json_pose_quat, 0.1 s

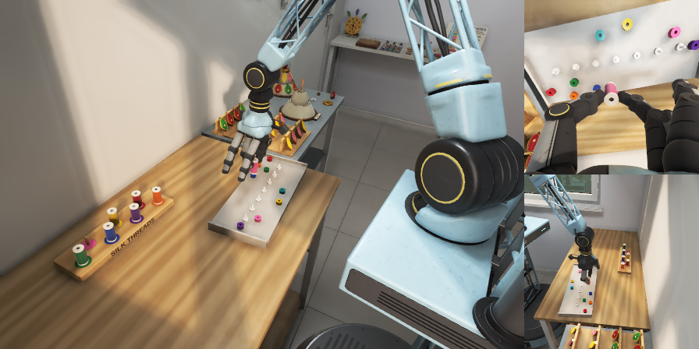R 610 -116 118, 0 4 -100, 0 100 4, 19, tips 0 -23 175, 30 107 171, 0 19 178, -30 107 170. Camera 94 637 713, 44 -69 -58, -81 -58 6
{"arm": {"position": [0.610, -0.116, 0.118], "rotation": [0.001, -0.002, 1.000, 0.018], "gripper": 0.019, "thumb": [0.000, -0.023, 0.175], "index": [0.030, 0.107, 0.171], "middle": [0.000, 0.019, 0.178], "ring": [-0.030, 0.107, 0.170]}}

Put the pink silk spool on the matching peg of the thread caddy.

{"arm": {"position": [0.628, -0.068, 0.132], "rotation": [-0.001, -0.002, 1.000, 0.019], "gripper": 0.004, "thumb": [0.000, -0.013, 0.172], "index": [0.030, 0.100, 0.175], "middle": [0.000, 0.004, 0.172], "ring": [-0.030, 0.099, 0.174]}}
